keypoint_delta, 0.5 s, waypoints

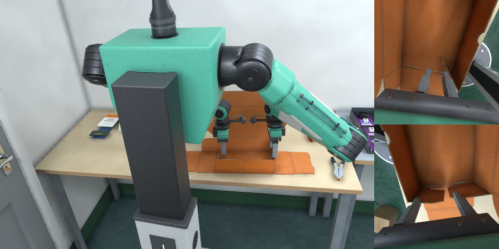R 314 834 1159, -1 100 -7, 12 7 99, 76. L 94 832 1187, 1 100 0, -10 0 -100, 26. Base. Camera 925, -5 50 87, 100 9 0

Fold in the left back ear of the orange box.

R500508498498500498500500507 L397491538599475500569488440 B500500500
